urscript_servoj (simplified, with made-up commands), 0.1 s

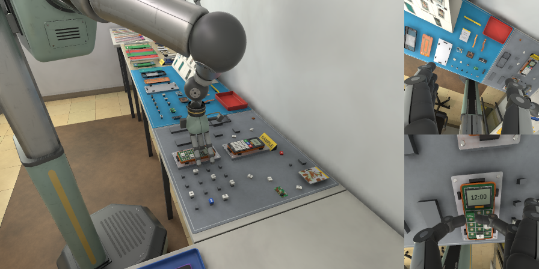R joints 53 71 -90 122 -64 -28 -116, 321 -330 32, 0 1 -100, -35 -94 -1, 14, tips 0 -19 129, 23 96 134, 0 13 131, -23 92 138. L joints 130 4 -125 74 -72 47 -115, 595 52 429, 0 0 -100, 0 -100 0, 126, tips 0 76 145, 23 -74 147, 0 -74 147, -23 -74 147. Torso joints 882. Base. Camera -113 -866 557, 54 63 -56, 76 -65 0
right: servoj([0.9229, 1.2410, -1.5783, 2.1256, -1.1112, -0.4846, -2.0173])
right: rq_move(227)
right: set_thumb([0.000, -0.019, 0.129])
right: set_index([0.023, 0.096, 0.134])
right: set_middle([0.000, 0.013, 0.131])
right: set_ring([-0.023, 0.092, 0.138])
left: servoj([2.2690, 0.0688, -2.1877, 1.2904, -1.2526, 0.8151, -2.0093])
left: rq_move(0)
left: set_thumb([0.000, 0.076, 0.145])
left: set_index([0.023, -0.074, 0.147])
left: set_middle([0.000, -0.074, 0.147])
left: set_ring([-0.023, -0.074, 0.147])
set_torso([0.882])
set_base([0.000, 0.000, 0.0000])

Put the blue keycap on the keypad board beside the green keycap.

right: servoj([0.9108, 1.2775, -1.5674, 2.1439, -1.1014, -0.4872, -1.8987])
right: rq_move(201)
right: set_thumb([0.000, -0.024, 0.129])
right: set_index([0.023, 0.101, 0.130])
right: set_middle([0.000, 0.020, 0.131])
right: set_ring([-0.023, 0.100, 0.131])
left: servoj([2.2694, 0.0686, -2.1871, 1.2912, -1.2528, 0.8148, -2.0085])
set_base([0.000, 0.000, 0.0004])
